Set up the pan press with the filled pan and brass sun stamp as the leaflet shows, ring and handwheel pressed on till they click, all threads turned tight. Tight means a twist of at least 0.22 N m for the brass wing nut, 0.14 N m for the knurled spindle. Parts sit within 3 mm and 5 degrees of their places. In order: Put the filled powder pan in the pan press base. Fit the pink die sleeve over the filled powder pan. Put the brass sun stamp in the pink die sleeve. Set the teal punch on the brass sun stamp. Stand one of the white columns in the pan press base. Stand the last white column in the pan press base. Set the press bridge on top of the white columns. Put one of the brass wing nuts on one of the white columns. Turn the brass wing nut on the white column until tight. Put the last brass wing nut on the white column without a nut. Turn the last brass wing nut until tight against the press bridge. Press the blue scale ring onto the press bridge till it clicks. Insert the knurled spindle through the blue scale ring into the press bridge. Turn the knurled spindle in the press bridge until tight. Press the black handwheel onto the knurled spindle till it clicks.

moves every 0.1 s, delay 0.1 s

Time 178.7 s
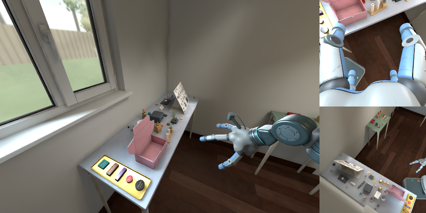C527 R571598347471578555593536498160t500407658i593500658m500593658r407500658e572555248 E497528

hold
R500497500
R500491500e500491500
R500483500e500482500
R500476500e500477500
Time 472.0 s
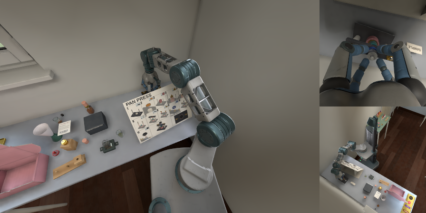C554 R485655407500600500400500493035t500473657i526500657m500527658r473500657e526576349 E494554

R500500500500444500500
R499500500500444500500
R500500499501445500500e501505499
R500500500501445500500
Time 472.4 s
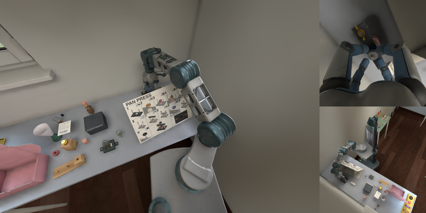C554 R485655407500600500436500423035t500473657i526500657m500527658r473500657e526577349 E494554

R501500500500457500500
R500500500500478500500
hold
hold
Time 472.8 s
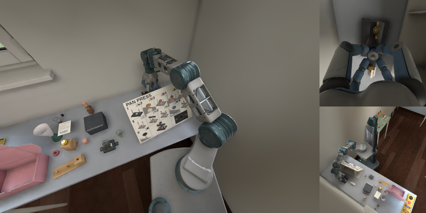C554 R485655407500600500471500404035t500473657i526500657m500527658r473500657e527578348 E494554

R500500500
Rt500505500i495500500m500494500r505500500
R500501500500502500500
R500502500500503500500t500505500i495500500m500494500r505500500
R500502500500504500500t500505500i498500500m500494500r505500500
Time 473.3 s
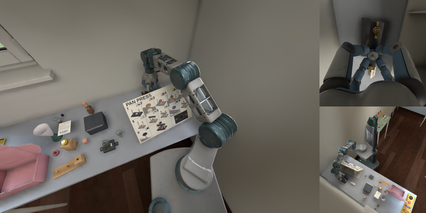C554 R485655407500600500470500405026t500477658i523500657m500522658r477500657e526578349 E494554

R500501500500507500500t500501500i501500500m500499500r505500500
R500501500500524500500t500501500i499500500m500498499r501500500
R500501500500542500500t500507497i489500496m500489495r508500496
R500500500500551500500t500512494i482500492m500482491r515500492
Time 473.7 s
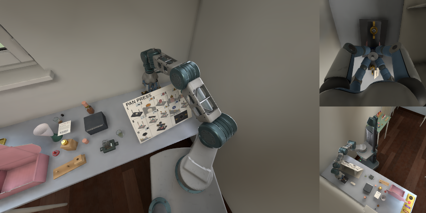C554 R485656407500600500447500415024t500478658i523500658m500521658r479500658e526577349 E494554

R500499500500553500500t500516491i476500487m500476486r522500487e499499500
R500499500500553500500m500477487r521500488
R500499500500553500500i478500488
R500499500500553501500t500515493
